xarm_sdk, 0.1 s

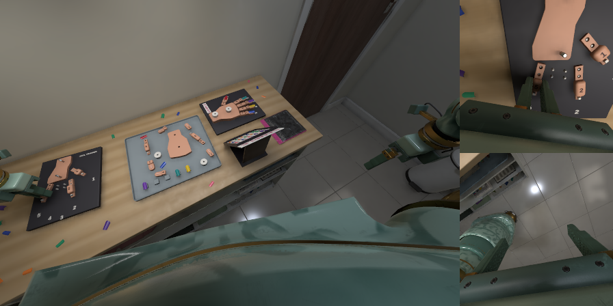R 236 -522 132, 0 0 -100, 0 -100 0, 110. L 396 574 32, 0 0 -100, -9 -100 0, 15. Base. Camera 134 -14 549, 48 -10 -87, -21 -98 0
right.set_servo_cartesian([236.2, -522.5, 132.3, -180.0, 0.1, 0.0])
right.set_gripper_position(850)
left.set_servo_cartesian([395.6, 573.9, 32.0, -179.8, 0.2, -5.2])
left.set_gripper_position(118)
base.move(0.0, 0.0, 0.0)

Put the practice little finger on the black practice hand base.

right.set_servo_cartesian([236.3, -522.7, 132.2, -179.9, 0.0, 0.0])
left.set_servo_cartesian([395.9, 574.0, 29.5, -179.7, 0.2, -5.2])
left.set_gripper_position(0)
base.move(-0.1, 0.1, 0.0)
